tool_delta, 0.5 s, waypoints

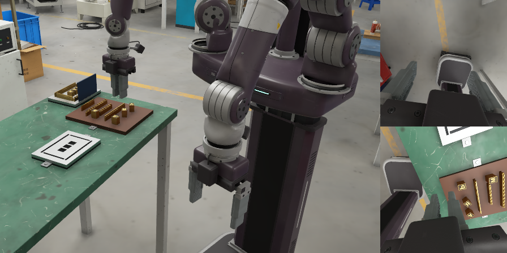R -200 505 1182, 0 100 -1, -86 1 51, 18. L 76 492 610, 0 100 0, -73 0 69, 94. Base. Camera 1459, 2 46 89, 100 -5 0

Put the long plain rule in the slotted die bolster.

R401601559499499486500 L500500500
